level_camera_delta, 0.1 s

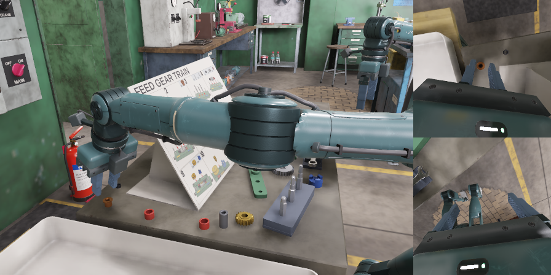R 478 286 941, 0 100 0, 61 0 79, 110. L -229 362 600, -28 93 24, 65 0 76, 29. Base. Camera 1274, -1 39 92, 100 2 0

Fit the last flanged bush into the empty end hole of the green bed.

R500500500 L500506501501499501500 B500500500
